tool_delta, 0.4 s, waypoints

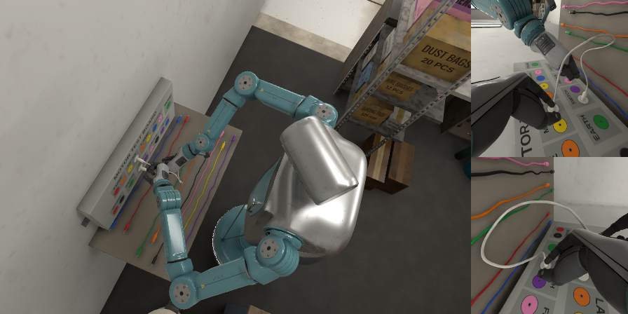R -140 1246 505, -68 66 31, -43 -1 -90, 6, tips 15 32 125, 16 62 125, 7 44 74. L -180 1144 420, -72 65 24, -31 0 -95, 5, tips 15 -32 124, 16 -61 125, 7 -44 74. Base. Camera 1346, 12 91 40, 99 -14 0

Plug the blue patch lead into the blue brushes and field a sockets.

R497352503508510508501t500499500i500500500m500500500 L543613535493511492501t500501500i500500500m500500500
